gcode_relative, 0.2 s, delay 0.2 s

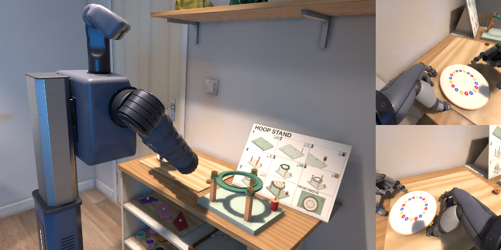R 502 189 39, 34 47 -82, 81 -59 -1, 60, tips 14 -5 124, 15 98 126, 6 44 74, -10 40 66, -21 39 59. L 599 317 29, -35 -46 -82, -79 61 0, 57, tips 15 3 124, 15 -96 125, 6 -44 74, -10 -41 66, -22 -40 58. Base. Camera -348 -893 600, 64 72 -26, 76 -65 4

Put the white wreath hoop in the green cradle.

T1 G91 G1 X14.5 Y-2.0 Z1.1 A-0.1 B0.0 C10.3 S60.4
T2 G91 G1 X-3.6 Y1.8 Z5.3 A-2.6 B-3.7 C4.5 S57.5
T2 M100 (little) -0.2 1.0 0.7
